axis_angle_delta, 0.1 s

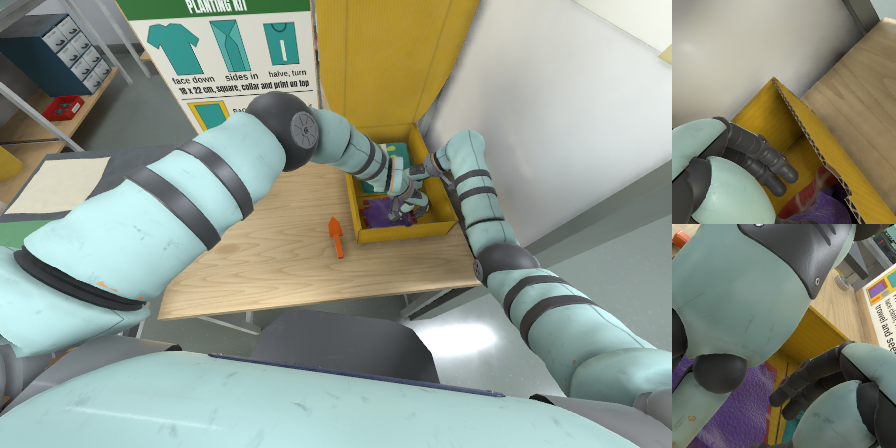R 552 -139 856, 0 0 -100, 8 100 0, 30, tips 13 18 105, 18 61 106, 3 61 106. L 477 -157 854, -1 1 -100, -30 95 1, 30, tips 13 -18 104, 18 -61 105, 3 -61 106. Base. Head 7 55. Camera 100 7 1412, 50 7 -86, 12 -99 -1

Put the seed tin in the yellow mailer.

right position: 0.1 0.1 0.1; rotation: -1.00 -0.04 0.06 0.1; gripper: 3.0; thumb: 0.0 0.0 0.0; middle: 0.0 0.0 0.0
left position: 0.0 0.0 0.2; rotation: -0.75 0.06 0.65 0.1; gripper: 3.0; thumb: 0.0 0.0 0.0; index: 0.0 0.0 0.0; middle: 0.0 -0.1 0.0
base: 0.0 0.0 0.0
